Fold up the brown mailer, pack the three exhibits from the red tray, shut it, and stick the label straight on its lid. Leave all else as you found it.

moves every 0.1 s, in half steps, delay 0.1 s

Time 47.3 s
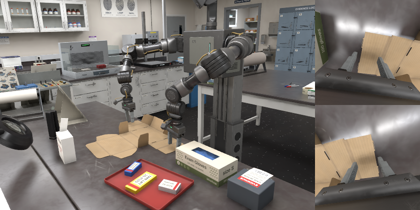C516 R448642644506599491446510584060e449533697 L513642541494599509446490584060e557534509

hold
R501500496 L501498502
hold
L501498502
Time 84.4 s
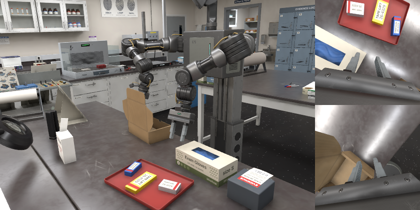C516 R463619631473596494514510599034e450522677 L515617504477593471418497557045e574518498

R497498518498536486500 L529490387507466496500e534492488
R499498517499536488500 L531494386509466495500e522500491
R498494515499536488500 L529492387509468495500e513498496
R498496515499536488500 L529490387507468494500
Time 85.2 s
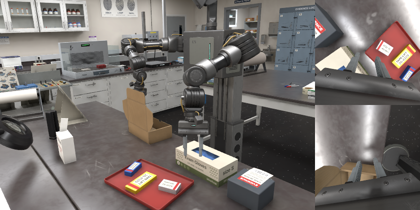C516 R462618637490599501563506578034e449521687 L526614459496597477401499514045e580518496

R500496515499536488500
R500496513499534488500e499498525
R500498508498522492500e498496515
R499498504 L500500500
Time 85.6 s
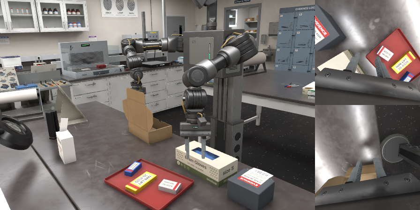C516 R462617640499600501581501559034e448522693 L527613456498597476401500511045e578519496

R500500500
hold
hold
hold
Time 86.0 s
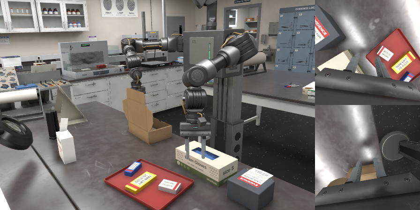C516 R462617641500600500583500556034e448521694 L527613455498597476401500511045e578519496

R501500502
R501500504 L502498501
R502498506
hold
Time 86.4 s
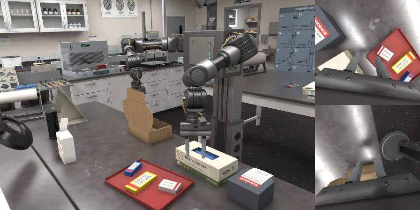C516 R462617641500600500583500556034e448521694 L528613456498597476401500511045e578519496

hold
hold
B500500497
B500500485
B500500468
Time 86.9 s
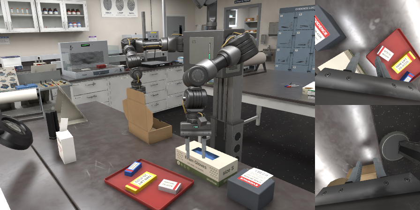C516 R462616642500600500583500556034e448521694 L527613456498597476401500511045e578518496

R499502504 L495498504 B500500451
R498502509 B500500440
L494496508 B500500433
R499500504500502500500 L497498505 B500500432
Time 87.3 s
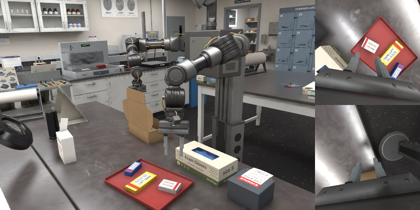C516 R462616658500600500589500545034e455521713 L503613465494597477403500524045e559519499

B500500437
R503498497500500500500 B500500447
L505500496 B500500463
B500500480
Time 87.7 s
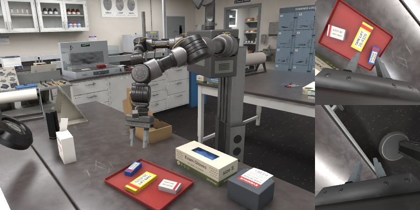C516 R466617683500600500596500527034e469521737 L470613486491597478409500541045e531519508

R501498496 L505500494
R500498494
L503502495
hold
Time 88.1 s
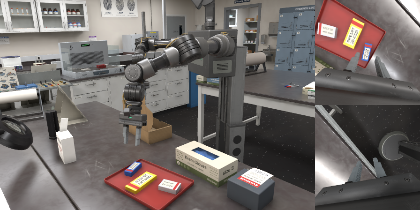C516 R467616687500600500597500524034e472521741 L465613489490597478410500544045e527518510

hold
hold
hold
R500500500
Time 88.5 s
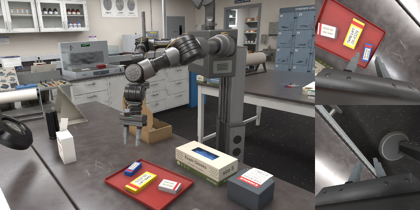C516 R467616686500600500597500524034e472521740 L465613489490597478410500544045e527519510

hold
hold
L498524501
L496550501
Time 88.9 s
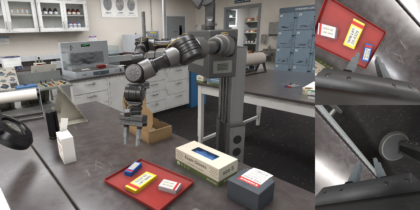C516 R467616686500600500597500524034e472521740 L465613489490597479410500544045e527519510

L496566501
L494562502
L496540501
hold
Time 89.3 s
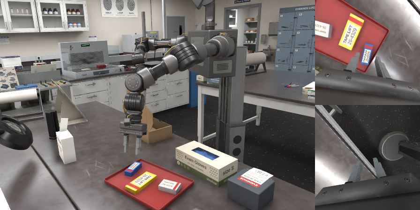C516 R467617686500600500597500524034e472521740 L465625489490597479410500544045e524526512

hold
L502498501
hold
L496520495500502500500
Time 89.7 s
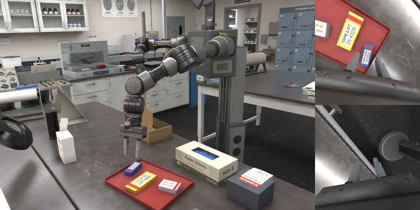C516 R467616686500600500597500524034e472521740 L465626489490597478410500544045e524528513

L493552490
L493576490500502500500
L496578493
L499558496
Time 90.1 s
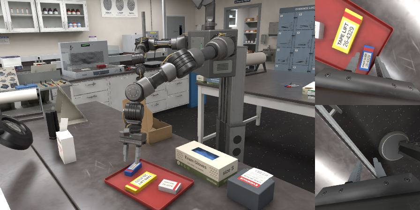C516 R467616686500600500597500524034e472521740 L464635488490597479411500545045e521535517

L500538500
L500516500499500502500
L501506502
hold
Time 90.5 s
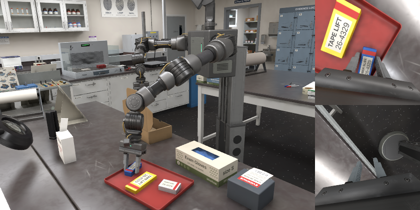C516 R467616686500600500597500524034e472521740 L463644487489597479411500545045e520543520

hold
L500500500500500500483
hold
hold
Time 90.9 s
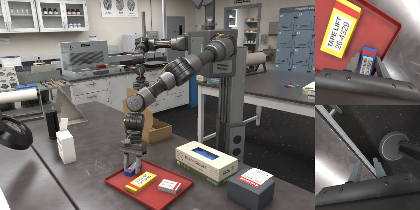C516 R467617686500600500597500524034e472521740 L463644487489597478411500545045e520543520

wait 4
L500500500500500500490
hold
hold
L502456499
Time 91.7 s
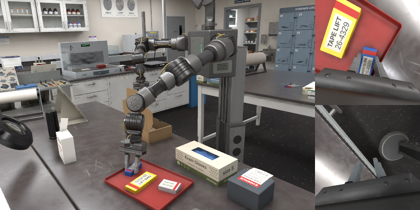C516 R467616686500600500597500524034e472521740 L463644487489597478411500545035e520543520

L503412503
L513390515
L530400531e538412451
L547418546500502500500
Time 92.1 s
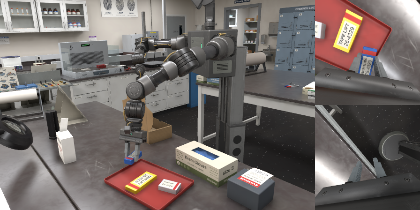C516 R467617686500600500597500524034e472521740 L465628489488597478411499545035e524531513

L560434561501506498500
L567446570501512498500
L569450571501516498500
L570454573502516499500
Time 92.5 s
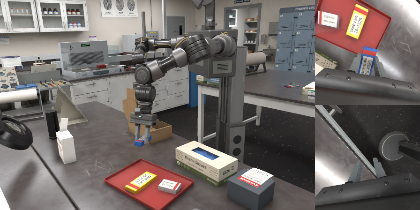C516 R467617686500600500597500524034e472521740 L477615502487597479414500550035e535518504

L568454576502516499500
L567454578499516498500e528466488
L564456581499516498500
L555462588501518498500
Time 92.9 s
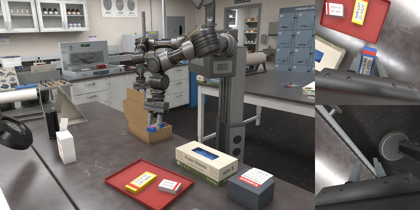C516 R467616686500600500597500524034e472521740 L490606517485597480420500560035e544512499

L547466596501518498500
L538470599501516498500
L531474605499516498500e442468538
L526478609500518500500e426452560
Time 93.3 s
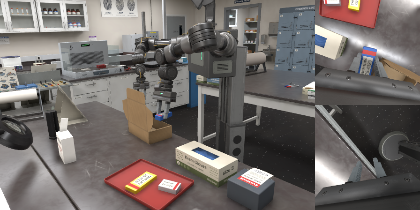C516 R467616686500600500597500524034e472521740 L499599536483597483428500569035e541507501

L520482609499518498500e416450575
L503496608501516498500e412472582
L484512607501516498500e410498589
L465528600502516499500e416518590
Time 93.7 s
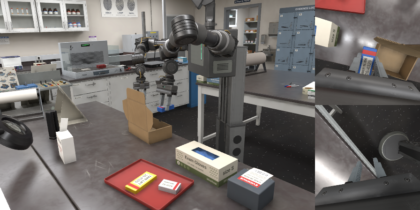C516 R467616686500600500597500524034e472521740 L502597558481597484436500577035e525499515

L455538593500516500500e425530585
L449542588500512500500e435534582
L448542591e439536589
L447538589501504502500e448536586
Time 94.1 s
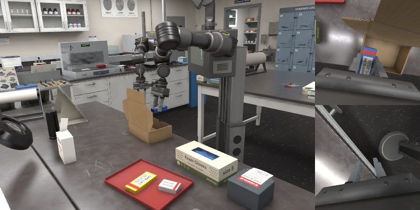C516 R467617686500600500597500524034e472521740 L492604577481597486444501583035e508504534

L448540591501502502500e455536586
L449540588e462538584
L448542586e467540587
L446548579e475544578
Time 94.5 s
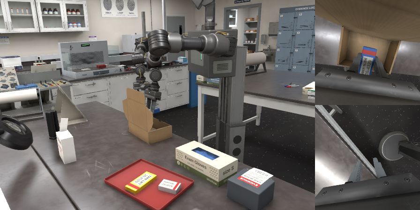C516 R467616686500600500597500524034e472521740 L481613595480597486445501583035e499512552

Re501502502 L445560567e481552570
L448576536e491568540
L452588508e499578519
L471594492e504576507
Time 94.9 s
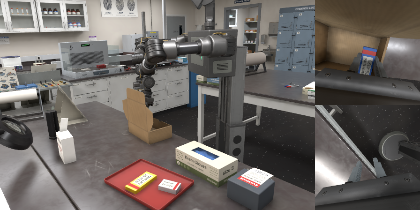C516 R467616687500600500597500524034e472521741 L470626607481597486445501583035e495523566

L488586493
L499566496
L501542498
L502522499
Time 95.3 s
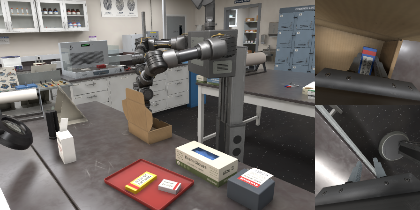C516 R467616686500600500597500524034e472521741 L468642606480597486445500583035e495537569

L502514499500500500510
L499506498502500499507
hold
hold
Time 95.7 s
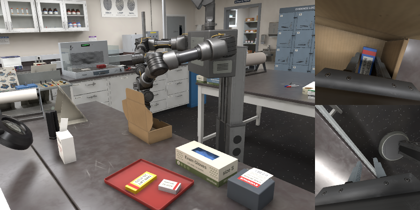C516 R467616686500600500597500524034e472521741 L468644606480597487445500583045e496539569

L502500499
hold
hold
hold
hold
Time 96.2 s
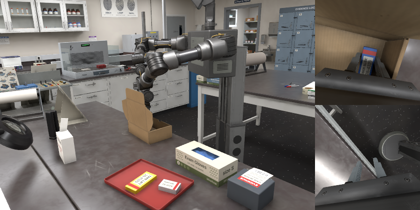C516 R467616686500600500597500524034e472521741 L468644606480597487445500583042e496539569

hold
L502454501
L509410502
L524388495e494412473
L545400483
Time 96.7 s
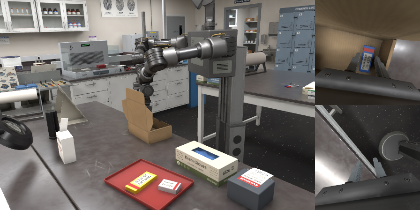C516 R467617686500600500597500524034e472521741 L469633606480597487445500583042e495533567

L566424464
L585456448
L588478432
L585486421
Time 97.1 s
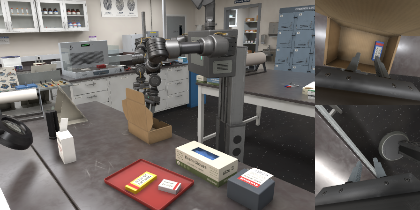C516 R467617686500600500597500524034e472522741 L483620598479597487445499583042e497521557

L571490410
L558490399499500498538
L543492391e553484397
L532492388e568484390
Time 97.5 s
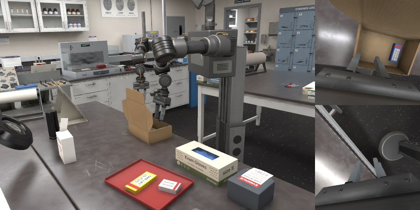C516 R467617686500600500597500524034e472521741 L496617579480597487445499583042e503519540

L529492387
L527490386
L522492385498498501500
L516496385498494501500
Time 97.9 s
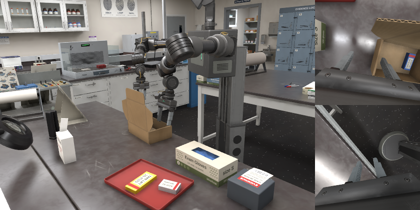C516 R467617686500600500597500524034e472521741 L502616556480597487445500583080e520517516

L502500387500490500500e603500424
L487504385500488500500e591500440
L471510388500488500500e571504458
L464516392500488500500e552508472
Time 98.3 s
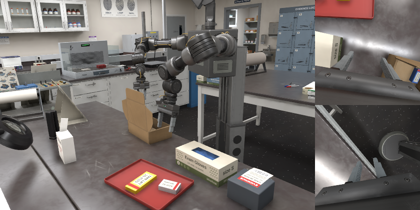C516 R467616686500600500597500524034e472521741 L502616533481597486439500579080e541517500

L460516393500488500500e536510481
L458516394498488501500e522510489
L458514394498490501500
L458516394501490502500
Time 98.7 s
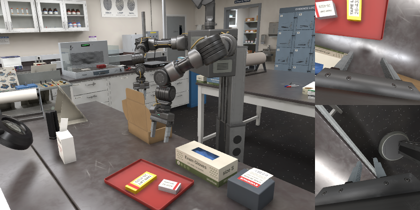C516 R467616686500600500597500524034e472521741 L493620511483597484433500574080e549518496

Re499500498 L456516394501488502500e498524501
L457516396498486501500
L457516396498488501500
L454514395498488501500
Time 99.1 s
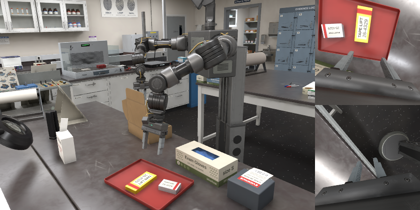C516 R467616686500600500597500524034e472521740 L485623488484597483427500568080e549523496

L457516396498488501500
L461516403500488500500
L474510439
hold
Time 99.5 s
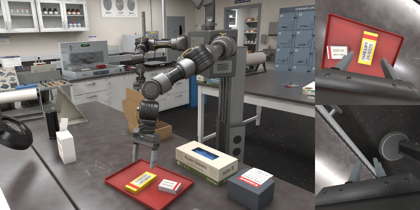C516 R467616686500600500597500524034e472521740 L477626467486597482422500562080e538528502

hold
hold
hold
hold
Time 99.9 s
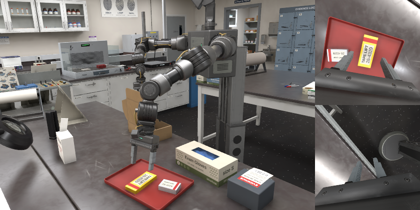C516 R467616686500600500597500524034e472521740 L476626467485597482422500562080e536530504

hold
L496502501
L498500501
hold
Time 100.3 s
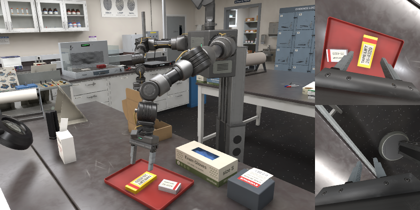C516 R467617686500600500597500524034e472521740 L476627467485597482422500562080e535530504

hold
hold
hold
L499534496498500501500
L496568495499502502500
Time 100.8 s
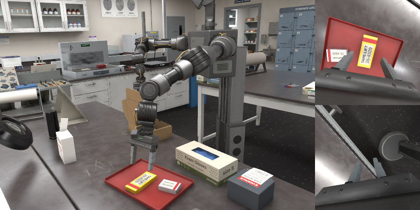C516 R467616686500600500597500524034e472521740 L476627467485597481422500562080e535530504

L499584496
L498572499
L500548500
L501528502
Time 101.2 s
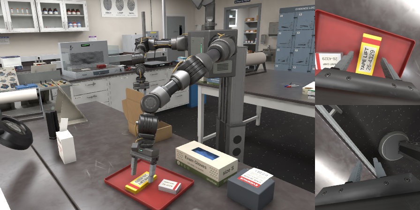C516 R467616686500600500597500524034e472521741 L475641466485597481422500563080e531542509

L500510500
hold
hold
L500500500500500500468
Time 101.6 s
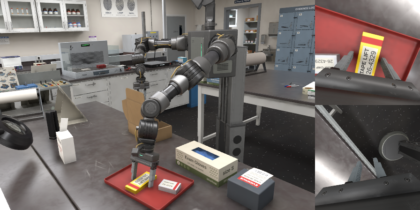C516 R467616686500600500597500524034e472521740 L475644466484597481422500563080e530545511

hold
hold
hold
hold
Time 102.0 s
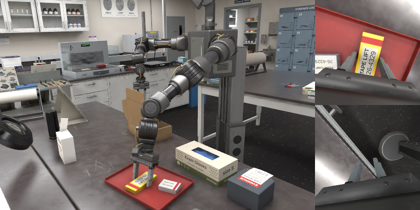C516 R467616686500600500597500524034e472521740 L475644466484597481422500563056e530545511

hold
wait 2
L501500502500500500490
L501492502
L501456502
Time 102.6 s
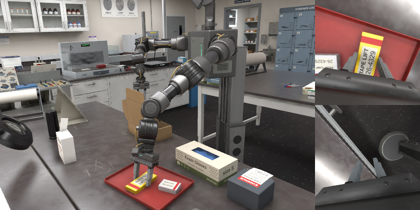C516 R467616686500600500597500524034e472521740 L475644466484597481422500563055e530545511

L503416503
L511400524500502500500e543404450
L523410549499504498500e557412454
L535440577499508498500e558438458
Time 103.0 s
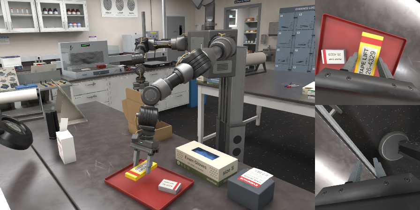C516 R467616686500600500597500524034e472521740 L476629469484597481423500563055e536533504

L542470594502510499500e554464465
L545488603502510499500
L545494601502510499500
L545494603502510499500
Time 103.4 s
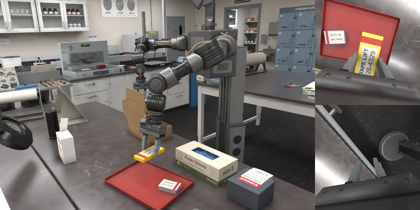C516 R467616686500600500597500524034e472521740 L485623488483597481427500568055e548523497

L546494605501512498500
L546492605501512498500
L545492603502510499500
L546494605502510499500e488496503
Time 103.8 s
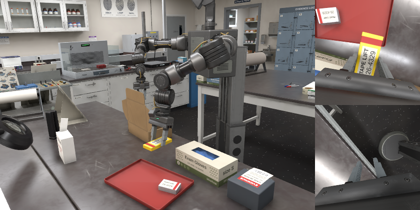C516 R467616686500600500597500524034e472521740 L494621509482597483433500574055e552522495

L545494603499510498500e474494512
L545494603499512498500e461498516
L545494603502512499500e454500520
L546496605501510498500
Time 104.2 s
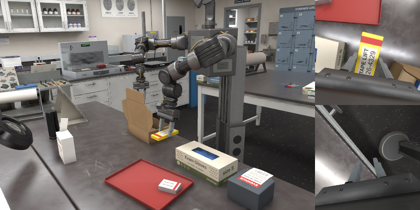C516 R467617686500600500597500524034e472520740 L503620530481597485438500579055e548521497

L537488604499510498500
L522488608
L503492610500504500500
L480494608e386490603
